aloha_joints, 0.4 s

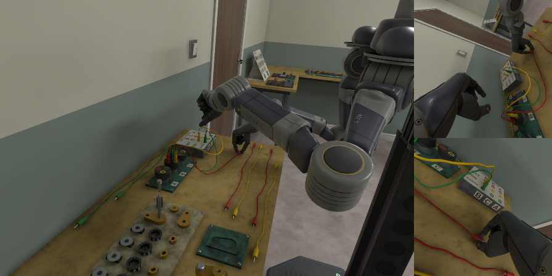R joints 0 1 -14 104 -13 -70 22, 461 -145 815, 1 0 -100, 99 -13 1, 0, tips 15 34 124, 16 55 125, 7 43 71, -10 40 63, -21 39 56. L joints 65 68 -82 103 94 -42 -61, 535 142 1036, 57 -18 -80, -16 94 -32, 8, tips 15 -31 125, 15 -64 126, 7 -43 74, -10 -40 66, -22 -39 60. Torso joints 602. Base. Camera 268 914 1333, 28 -87 -40, -94 -33 6
[1.134, 1.183, -1.437, 1.797, 1.634, -0.737, -1.063, 0.08, 0.015, -0.031, 0.125, 0.015, -0.064, 0.126, 0.007, -0.043, 0.074, -0.010, -0.040, 0.066, -0.022, -0.039, 0.060, -0.005, 0.021, -0.237, 1.820, -0.233, -1.221, 0.380, 0.00, 0.015, 0.034, 0.124, 0.016, 0.055, 0.125, 0.007, 0.043, 0.071, -0.010, 0.040, 0.063, -0.021, 0.039, 0.056, 0.602, 0.000, 0.000, 0.000]

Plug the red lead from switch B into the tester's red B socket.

[1.083, 1.201, -1.434, 1.794, 1.590, -0.717, -0.995, 0.08, 0.015, -0.030, 0.125, 0.015, -0.064, 0.126, 0.006, -0.043, 0.073, -0.010, -0.040, 0.066, -0.021, -0.039, 0.060, 0.015, 0.082, -0.216, 1.928, -0.125, -1.363, 0.295, 0.00, 0.016, 0.046, 0.121, 0.019, 0.043, 0.122, 0.007, 0.043, 0.066, -0.010, 0.040, 0.059, -0.021, 0.040, 0.053, 0.602, 0.000, 0.000, 0.000]
